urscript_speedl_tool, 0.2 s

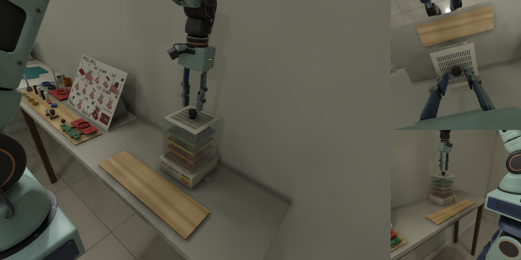R 15 302 638, 0 100 0, -80 0 60, 46. Base. Camera 1401, 4 54 84, 100 -8 0

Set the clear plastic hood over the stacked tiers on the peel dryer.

speedl(in_tool([0.146, 0.002, -0.134, 0.00, 0.00, 0.00]), a=5)
rq_move(171)
set_base([0.000, 0.000, 0.00])
